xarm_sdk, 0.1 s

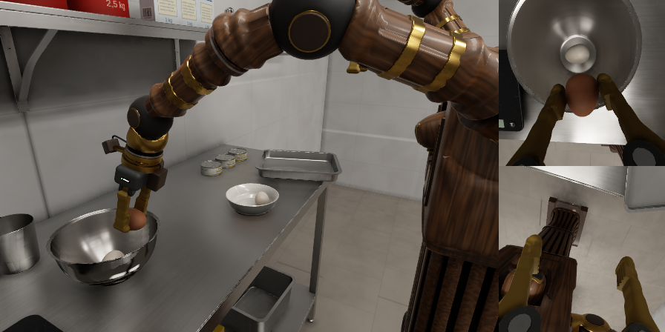R 343 -127 410, 0 0 -100, 0 -100 0, 100. L 639 397 142, 32 6 -95, 24 -97 2, 42. Camera 187 748 437, 45 -83 -34, -88 -48 1
right.set_servo_cartesian([343.4, -126.9, 410.3, 179.7, 0.0, 0.0])
right.set_gripper_position(850)
left.set_servo_cartesian([639.4, 396.8, 141.8, 178.8, -18.8, 14.6])
left.set_gripper_position(355)

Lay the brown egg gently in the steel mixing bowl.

right.set_servo_cartesian([343.4, -126.9, 410.3, 179.8, 0.0, 0.0])
left.set_servo_cartesian([640.7, 399.3, 132.1, 178.8, -18.8, 14.6])
left.set_gripper_position(326)
